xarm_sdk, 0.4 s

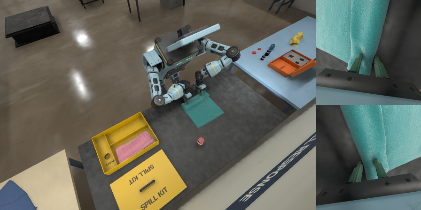R 379 -83 821, 35 -1 -94, 94 -1 35, 35. L 373 87 822, 36 1 -93, -93 1 -36, 35. Base. Camera 902 -655 1973, -48 24 -85, 52 85 -6
right.set_servo_cartesian([379.0, -83.1, 821.3, 159.4, 0.3, 89.3])
right.set_gripper_position(268)
left.set_servo_cartesian([373.3, 87.2, 821.7, -158.8, 0.5, -90.2])
left.set_gripper_position(269)
base.move(0.0, 0.0, 0.0)

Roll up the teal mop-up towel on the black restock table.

right.set_servo_cartesian([388.7, -84.0, 819.4, 147.2, 0.2, 89.4])
right.set_gripper_position(224)
left.set_servo_cartesian([384.4, 86.9, 820.0, -146.6, 0.3, -90.2])
left.set_gripper_position(221)
base.move(-0.4, 0.0, 0.0)
